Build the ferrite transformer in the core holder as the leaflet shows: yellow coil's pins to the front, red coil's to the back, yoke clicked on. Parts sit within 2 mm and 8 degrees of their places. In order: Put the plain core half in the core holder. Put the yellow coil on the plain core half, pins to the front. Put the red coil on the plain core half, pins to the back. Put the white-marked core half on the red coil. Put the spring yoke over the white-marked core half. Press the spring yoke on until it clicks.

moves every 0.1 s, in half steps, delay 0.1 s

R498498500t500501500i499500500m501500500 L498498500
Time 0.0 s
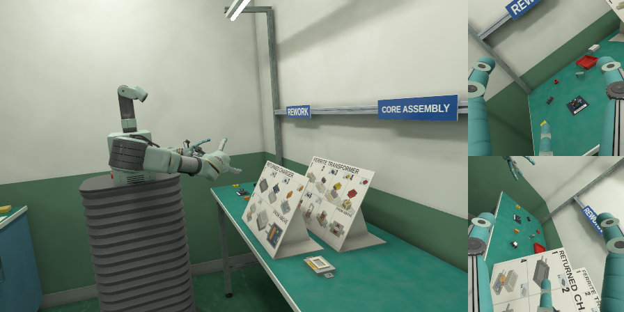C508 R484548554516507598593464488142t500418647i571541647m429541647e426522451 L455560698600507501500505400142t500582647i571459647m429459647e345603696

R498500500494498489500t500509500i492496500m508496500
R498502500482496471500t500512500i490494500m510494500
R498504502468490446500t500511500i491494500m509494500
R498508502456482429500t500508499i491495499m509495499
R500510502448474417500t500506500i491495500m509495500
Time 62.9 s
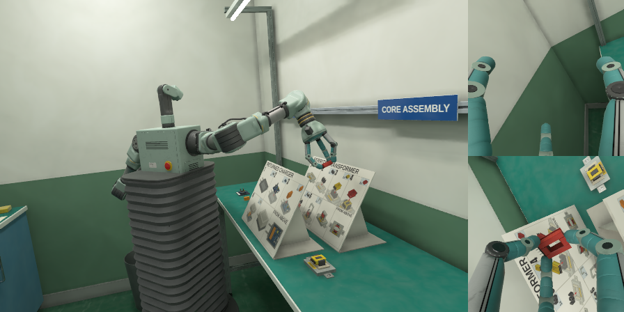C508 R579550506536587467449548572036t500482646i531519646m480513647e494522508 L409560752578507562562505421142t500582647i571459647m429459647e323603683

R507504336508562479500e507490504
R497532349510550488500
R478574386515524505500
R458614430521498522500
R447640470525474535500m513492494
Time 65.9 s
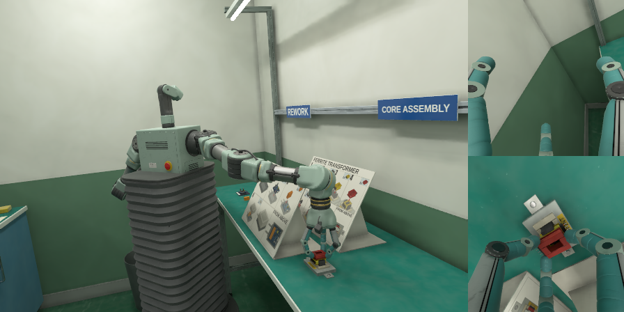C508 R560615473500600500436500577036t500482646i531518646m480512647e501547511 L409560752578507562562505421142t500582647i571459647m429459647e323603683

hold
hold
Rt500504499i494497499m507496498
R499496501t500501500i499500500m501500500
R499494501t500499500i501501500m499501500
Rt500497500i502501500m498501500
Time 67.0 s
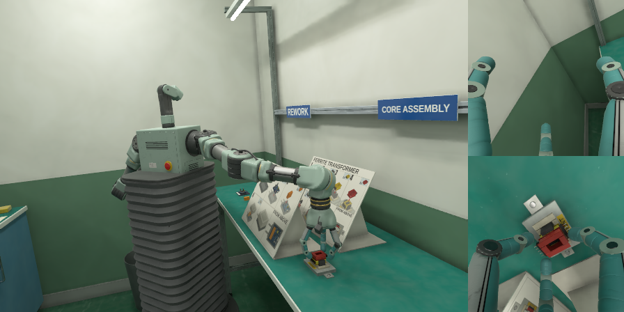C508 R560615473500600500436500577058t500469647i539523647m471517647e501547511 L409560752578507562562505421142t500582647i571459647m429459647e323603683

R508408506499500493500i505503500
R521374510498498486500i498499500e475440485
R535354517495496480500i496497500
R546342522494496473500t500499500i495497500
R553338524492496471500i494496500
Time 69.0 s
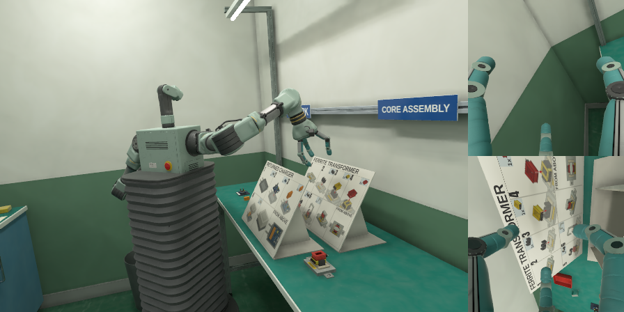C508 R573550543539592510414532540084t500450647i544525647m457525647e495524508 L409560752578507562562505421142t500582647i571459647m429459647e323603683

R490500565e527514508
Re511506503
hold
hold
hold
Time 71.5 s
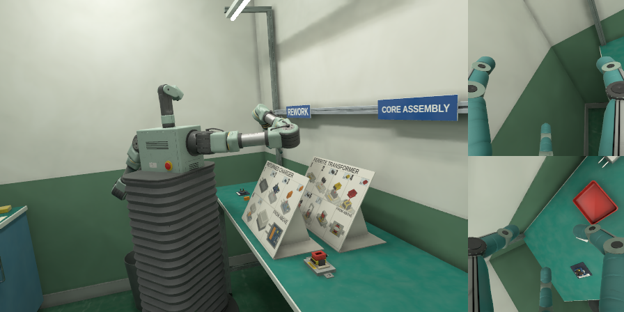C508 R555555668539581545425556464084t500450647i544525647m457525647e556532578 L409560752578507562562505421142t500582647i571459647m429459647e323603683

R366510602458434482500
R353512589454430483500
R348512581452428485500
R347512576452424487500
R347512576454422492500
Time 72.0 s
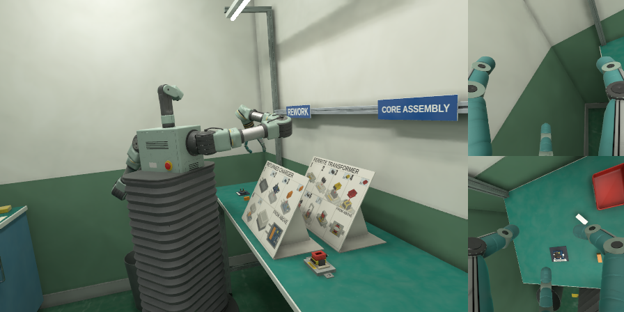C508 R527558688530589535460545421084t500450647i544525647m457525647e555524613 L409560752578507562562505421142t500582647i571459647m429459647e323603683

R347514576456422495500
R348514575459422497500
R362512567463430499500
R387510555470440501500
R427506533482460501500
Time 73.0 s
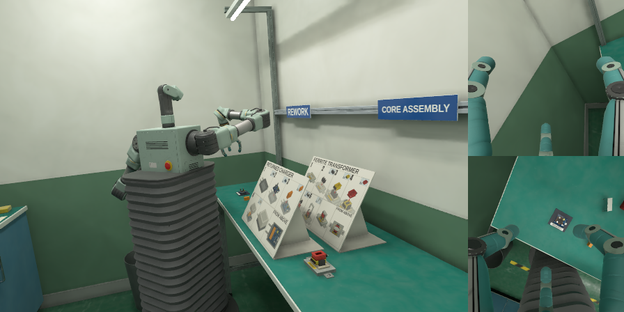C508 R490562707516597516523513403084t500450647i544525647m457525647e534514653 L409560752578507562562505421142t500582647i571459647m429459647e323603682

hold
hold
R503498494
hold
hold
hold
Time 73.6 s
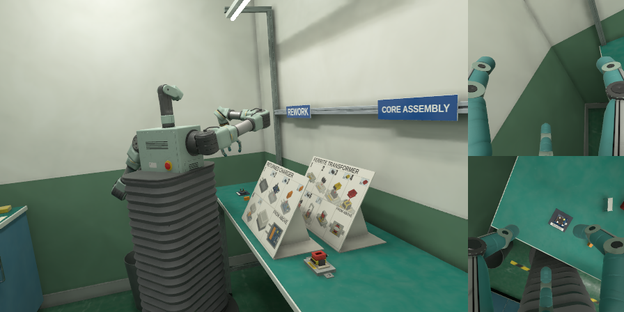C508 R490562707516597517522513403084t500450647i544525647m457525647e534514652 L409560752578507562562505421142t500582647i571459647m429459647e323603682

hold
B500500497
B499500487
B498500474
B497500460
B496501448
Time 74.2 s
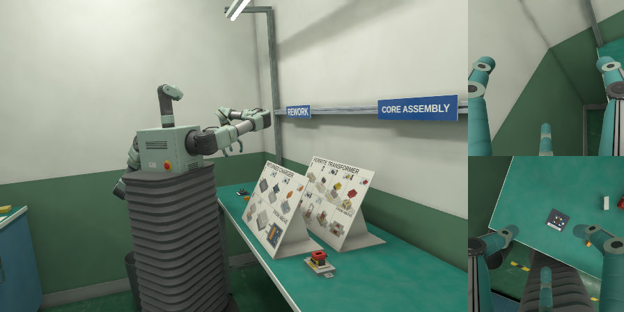C508 R493562704517597516519513403084t500450647i544525647m457525647e535514648 L413560752581507559559504419142t500582647i571459647m429459647e325603685

B495501437
B495501430
B494501425
B494501423
B494501423
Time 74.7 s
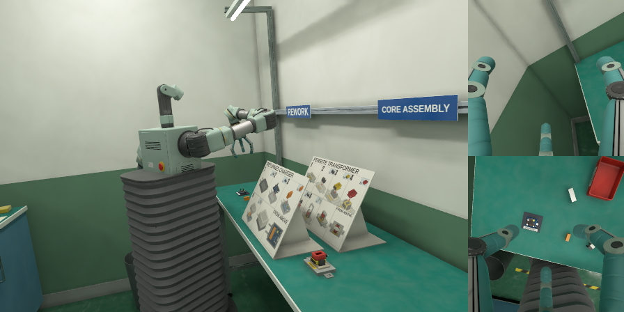C508 R511562679520597511493513401084t500450647i544525647m457525647e537514610 L447560746593507536536505407142t500582647i571459647m429459647e346603706

B495501427
B495501434
B496500443
B497500454
B498500467
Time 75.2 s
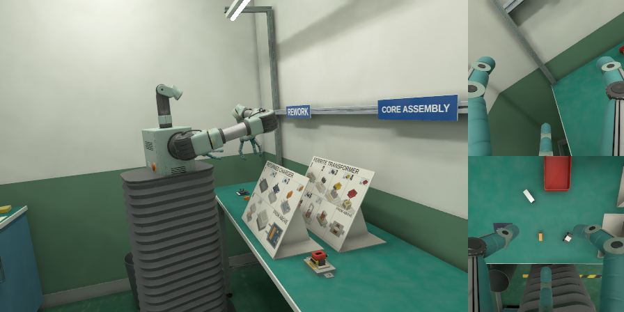C508 R521562654522597507471513405084t500450647i544525647m457525647e533514585 L473560734599507515514505401142t500582647i571459647m429459647e364603716

B498500482
hold
hold
hold
hold
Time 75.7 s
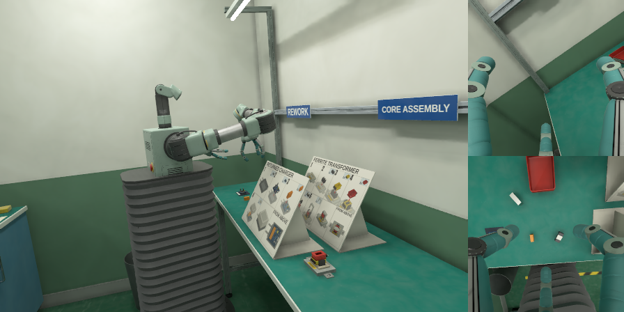C508 R523562646522597505465513407084t500450647i544525647m457525647e530514577 L480560729599507508508505400142t500582647i571459647m429459647e370603718

hold
hold
R489528487518498494500
R481560477534492487500
R472598463538472478500
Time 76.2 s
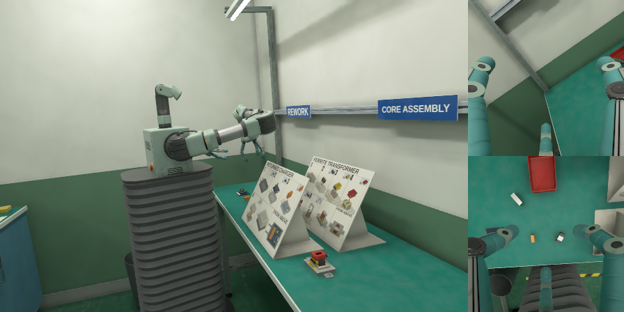C508 R522564646524597509466517407084t500450647i544525647m457525647e530515576 L480560730599507508508504400142t500582647i571459647m429459647e370603718

R470612454527448471500
R473602457501424469500
R478582464477410468500
R486566472456404467500
R490560473448402467500
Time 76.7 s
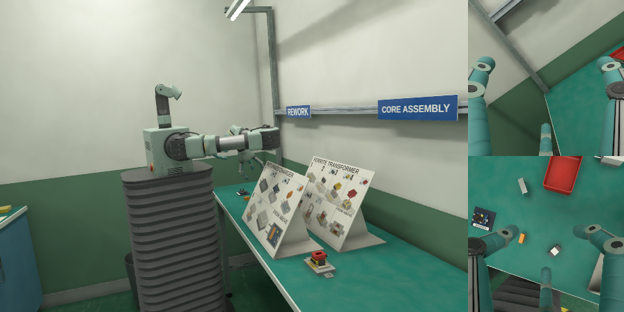C508 R518584639533590528512526404084t500450647i544525647m457525647e533531561 L480560729599507508508505400142t500582647i571459647m429459647e370603718

R492560473446400469500
R492558471445400471500
R489562469448400476500
R486564464456400479500
R479564460475412486500
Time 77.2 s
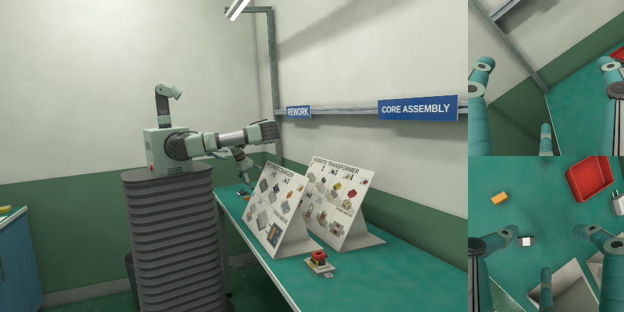C508 R517596633536592518573484434084t500450647i544525647m457525647e532525566 L480560729599507509508505400142t500582647i571459647m429459647e370603718

R475556459492426492500
R477538468502452499500
R486520480
hold
hold
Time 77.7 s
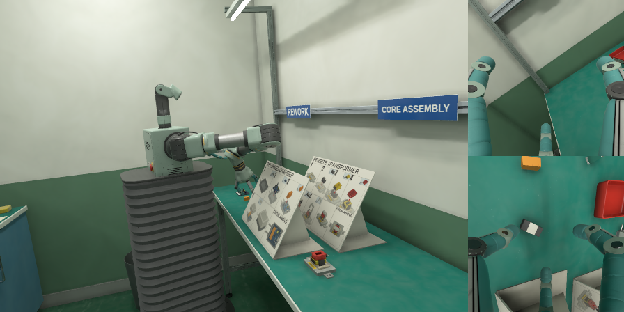C508 R513606628531591527592477470084t500450647i544525647m457525647e532528559 L480560729599507508508505400142t500582647i571459647m429459647e370603718

hold
R499498498
Rt500499500i487493501m512493501
Ri488493501
Ri488493500m512493500
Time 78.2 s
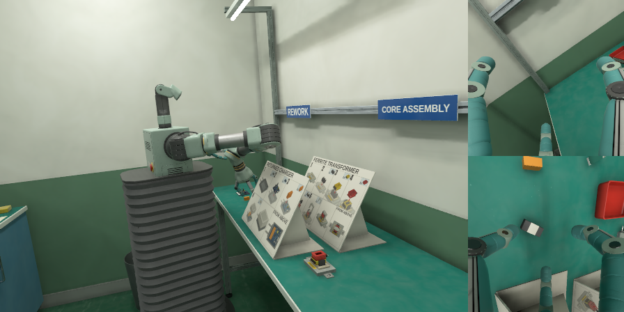C508 R513606628531591527593477470077t500450647i538522647m461522647e532528558 L480560729599507509508505400142t500582647i571459647m429459647e370603718

Ri488493499m512493499
Ri490495499m510494499
hold
hold
Ri499499500
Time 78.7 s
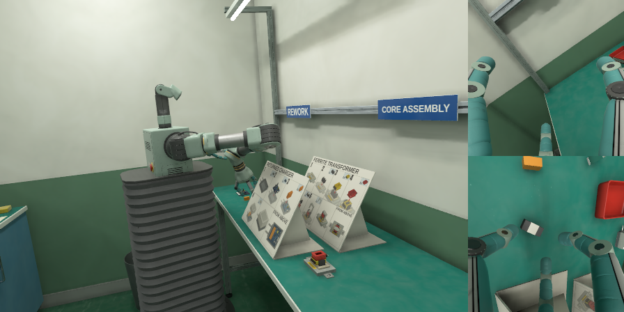C508 R513606628531591527593477470054t500449647i524514647m476514647e532528558 L480560729599507509508505400142t500582647i571459647m429459647e370603718

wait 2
R505514503487500513500
R510532509474502531500
R517554516460504546500e503522542 Le504500501
R518568521457504554500
R512570517467502544500
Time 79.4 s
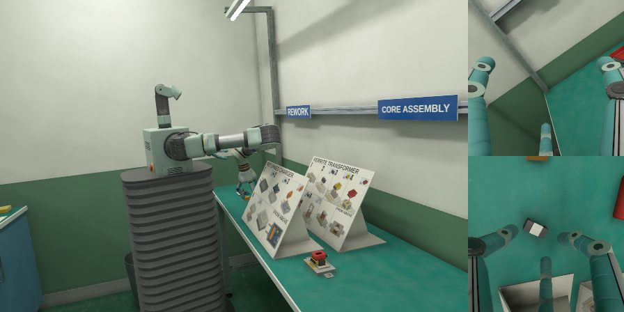C508 R514612629516598512595488471053t500449647i523513647m477513646e532529561 L480560729599507509508505400142t500582647i571459647m429459647e370603718

R506560510481500526500
R500540502493500513500
hold
hold
hold
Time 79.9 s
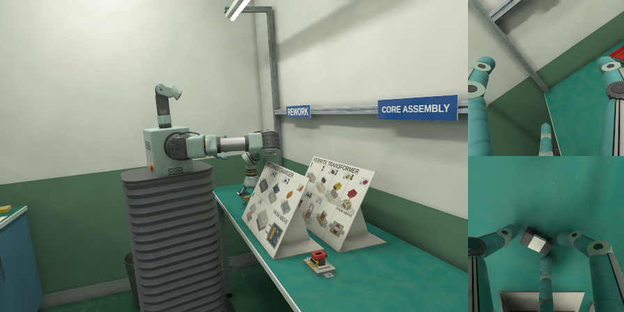C508 R515622630500600500596500471053t500449647i523513647m477513646e533536568 L480560729599507509508505400142t500582647i571459647m429459647e370603718

hold
Rt500504500i496498500m503498500
Rt500505500i495497500m504498500
Rm504498500
Rt500505500i495497500m504498500
Rt500505500i495497500m504498500
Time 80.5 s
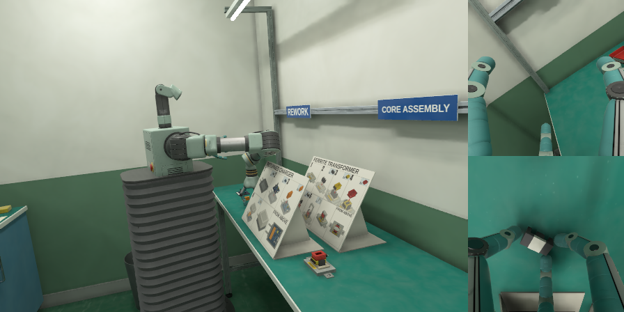C508 R515622630500600500596500471044t500454647i519511647m481511647e533536568 L480560729599507509508505400142t500582647i571459647m429459647e370603718

Rt500505500i495497500m504498500
Rt500505500i495497500m504497500
Rt500501500i498499500m501500500
Rt500504499i494497497m505497498
Rt500508498i490494494m509495495
Rt500511498i488493493m512493494
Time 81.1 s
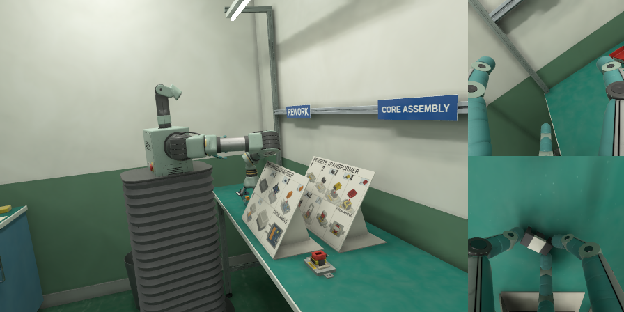C508 R515622631500600500596500471037t500458647i515509648m483510647e533536568 L480560729599507509508505400142t500582647i571459647m429459647e370603718

Rt500510498
hold
hold
R499484498
R499466498
R497432495500502498500
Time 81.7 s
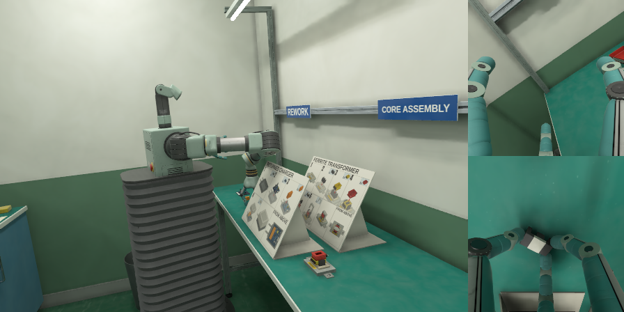C508 R515622630500600500596500471034t500459647i514508646m484509647e533536568 L480560729599507509508505400142t500582647i571459647m429459647e370603718

R496404489502506499500
R491372477507514497500
R487350466511520496500
R481336457514524495500
R480332452514528493500
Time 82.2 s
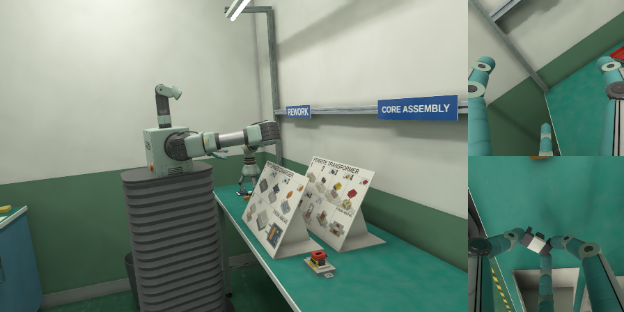C508 R514603628501600503594500466034t500459647i514508646m484509647e532524561 L480560730599507508508505400142t500582647i571459647m429459647e370603718

R479332450515528495500
R479334448515530495500
R480336444515530497500i490495495m512493494
R485342433513530497500
R491366407509528496500
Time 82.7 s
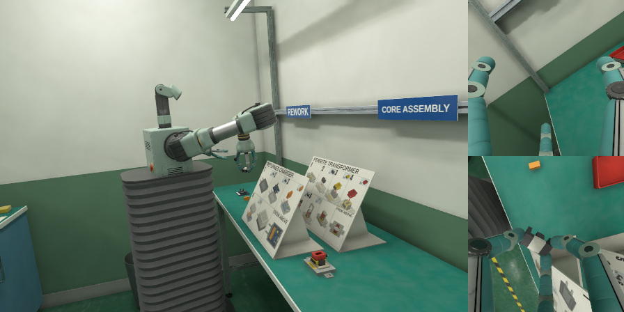C508 R511569619507599513585501448034t500459647i514508646m484509647e526506543 L480560729599507508508505400142t500582647i571459647m429459647e370603718

R502396379505526495500
R512442353499524496500
R519476338495520497500
R525504331490518498500
R526514329486516497500
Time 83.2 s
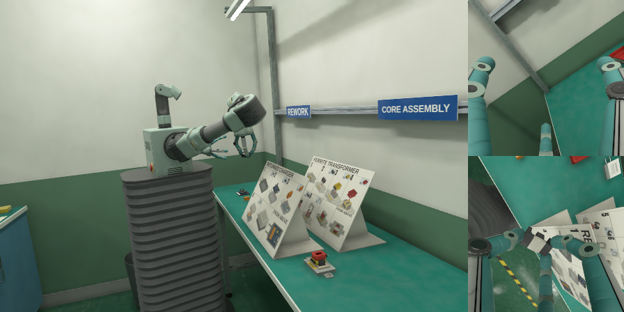C508 R512550595513598515574501433034t500459647i514508646m484509647e512502517 L480560729599507508508505400142t500582647i571459647m429459647e370603718

R528518330486514497500
R528520330484514496500
R528520330487514495500
R528520330485516494500
R526520329487516495500
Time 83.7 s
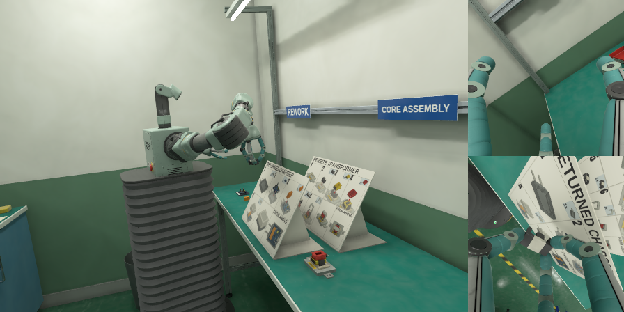C508 R518553561516598506567493426034t500459647i514508646m484509647e493518492 L480560729599507508508505400142t500582647i571459647m429459647e370603718

R527520332487516495500
R527520334487514495500
R526520336487514495500e418558464
R525520333485514494500e411532467
R525518331485516494500e407508468
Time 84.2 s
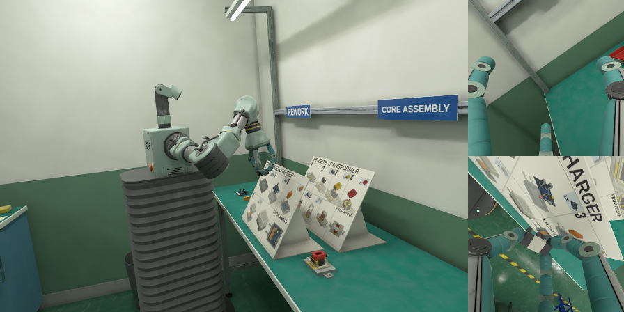C508 R524557527520598498559486420034t500459647i514508646m484509647e476537482 L480560729599507508508505400142t500582647i571459647m429459647e370603718

R526516327483516492500e410492473
R527516325483516492500e421480479
R529516326486514491500e430472484
R528518328486514491500e441462488 Le498498500
R530522328488514491500e457456492 Le499500504
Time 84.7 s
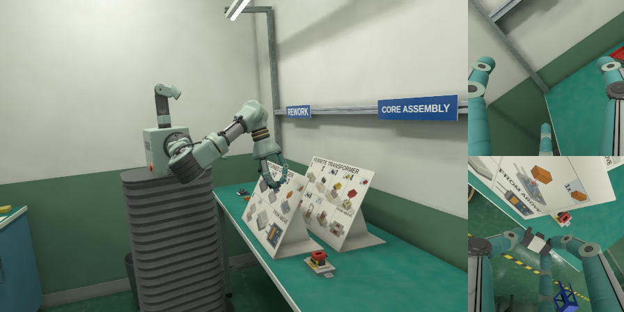C508 R530561493524596488549477416034t500459647i514508646m484509647e459537476 L480560729599507509508505400142t500582647i571459647m429459647e370603718

R535528334489516493500e480456497
R551552362498518501500e523470505
R568582401506522510500
R584612456516522520500
R589628505525522526500
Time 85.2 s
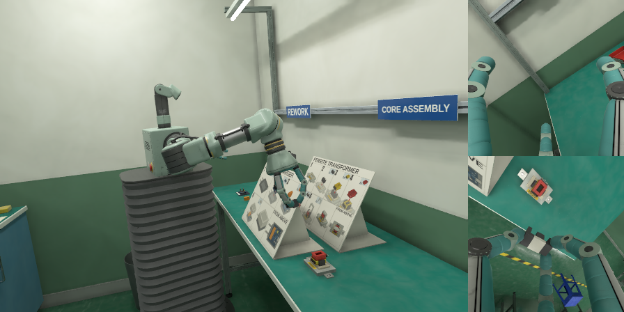C508 R539570463523596483539475412034t500459647i514508646m484509647e458530476 L480560729599507509508505400142t500582647i571459647m429459647e370603719

R588636537526520531500
R579640547526518529500i491496496m512493493
R556628540517512523500
R531610524511508513500
R512574511
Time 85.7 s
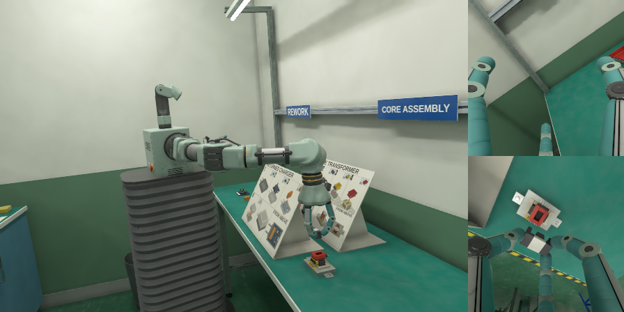C508 R556597467502600498529498404034t500459647i514508647m484509646e486534486 L481560729599507509508505400142t500582647i571459647m429459647e370603719

R501542504
R498516501
hold
hold
hold
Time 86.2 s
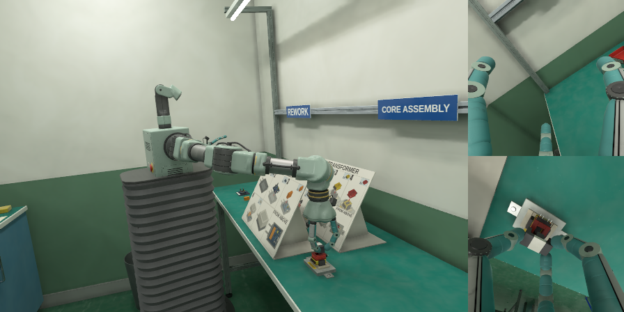C508 R557607469500600500528500404034t500459647i514508647m484509646e491537489 L480560729599507509508505400142t500582647i571459647m429459647e370603719

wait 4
R495494503
hold
hold
hold
R499500504
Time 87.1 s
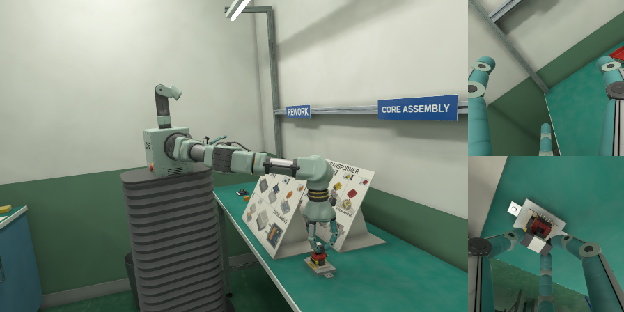C508 R557607469500600500528500404034t500459647i514508647m484509646e490537489 L480560729599507509508505400142t500582647i571459647m429459647e370603719

R499506504
R499510504
R498512501
R498512501i490495495m511494495
R498512501
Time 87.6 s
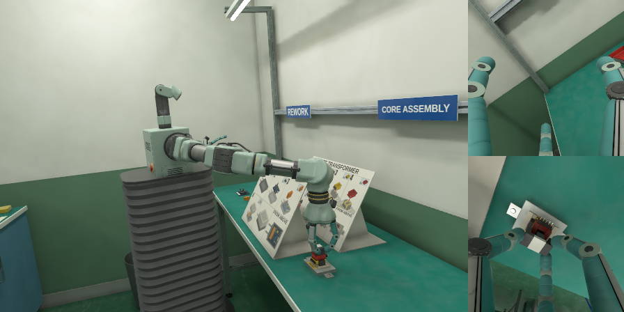C508 R557609469500600500528500404034t500459647i514508647m484509646e491538489 L480560729599507509508505400142t500582647i571459647m429459647e370603719

hold
R498502501
hold
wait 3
R498502501
R498508501
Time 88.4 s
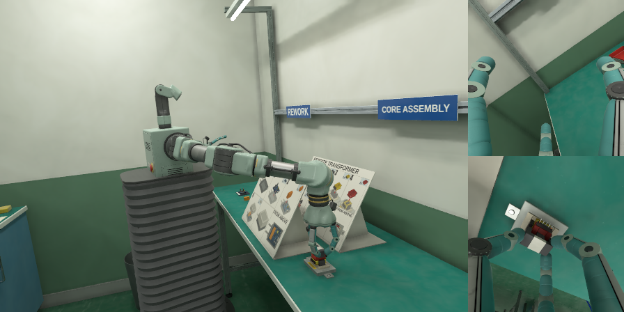C508 R557611469500600500528500404034t500459647i514508647m484509646e491538490 L480560729599507509508505400142t500582647i571459647m429459647e370603719

R498514501
R498512501
R498508501
hold
hold
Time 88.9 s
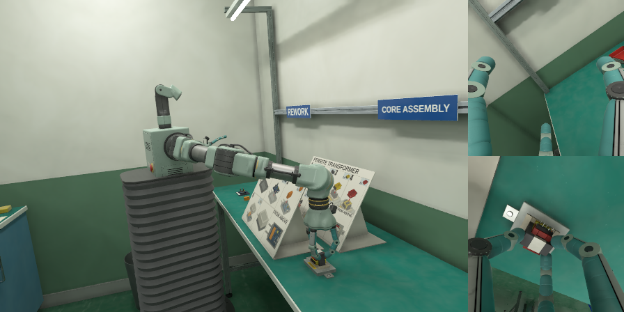C508 R557614469500600500528500404034t500459647i514508647m484509646e492539490 L480560729599507509508505400142t500582647i571459647m429459647e370603719

hold
Rt500505499i495498498m506496497
R498496501t500499500i499500500m500499500
Rt500498500i501501500m499501500
R498492501t500497500i502501500m498501500
R498482501t500497500i503502500m497502500
R498468501t500493500i511506500m489506500
R498436501500504500500t500485500i524514500m478513500
R498406500498510501500t500485500i525514500m477513500
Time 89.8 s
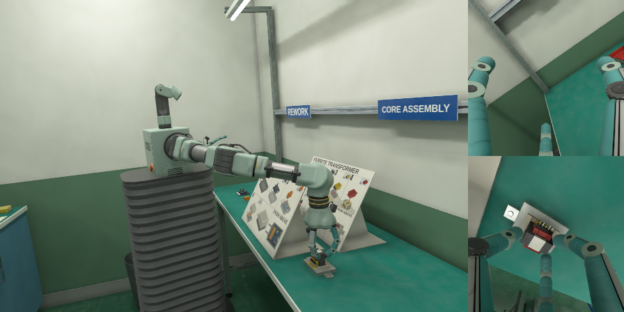C508 R558612470500600500528500404045t500454647i519511647m479512647e491538490 L480560729599507509508505400142t500582647i571459647m429459647e370603719

R500370500495526503500t500492500i518510499
R502346500493542504500t500501500
R504332501490554506500t500505500e528460519 Le502500499
R504330501488558506500t500506500
R504344501488554506500t500506500
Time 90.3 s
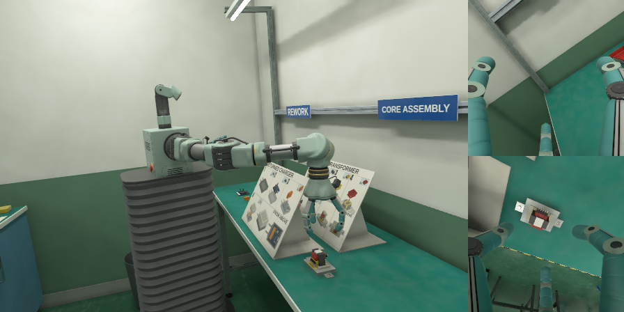C508 R558588469498600497510497400087t500444647i543524647m457525647e491533490 L480560729599507509508505400142t500582647i571459647m429459647e370603719

R503364503489548504500
R501386504491542504500
R498390516493540503500
R491384537494542501500
R483386564497540497500
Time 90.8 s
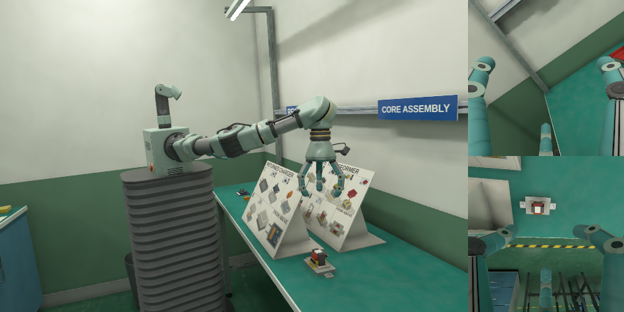C508 R559562470494600492477491403084t500450647i543525646m457525647e499523496 L480560729599507509508505400142t500582647i571459647m429459647e370603719

R471410596503534495500
R463440623510524492500
R456468646517516490500e451506462
R453486657519512488500
R451492667521508489500
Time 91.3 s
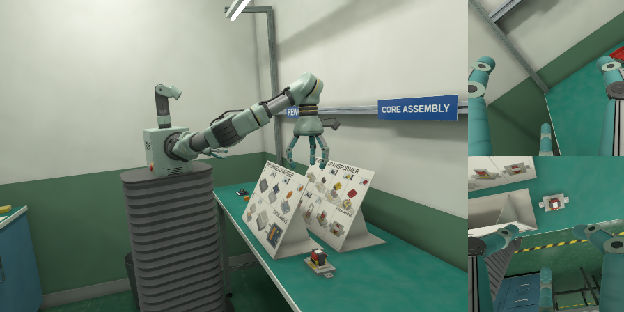C508 R555545488497600496456495411084t500450647i543525646m457525647e492515493 L480560729599507509508505400142t500582647i571459647m429459647e370603719

R450496669521508489500
R450494669523506489500
R449496667523508489500
R449494667523508489500
R450496659523508489500
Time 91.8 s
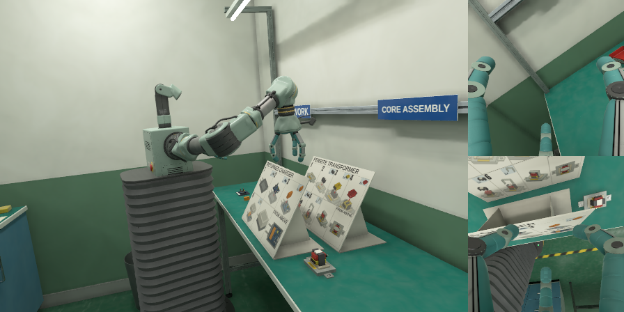C508 R546544522505599509451510414084t500450647i543525646m457525647e489521489 L480560729599507509508505400142t500582647i571459647m429459647e370603718

R464496617518504492500
R478496567
hold
R496496507
hold
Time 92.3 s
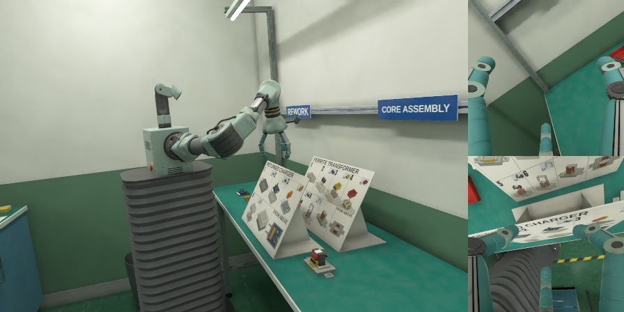C508 R540544544511598518449521417084t500450647i543525646m457525647e491522490 L480560729599507509508505400142t500582647i571459647m429459647e370603718

hold
R484496552507502496500
R471496604514504493500
R459496649519506490500e531476526
R453496666521508489500e537466533
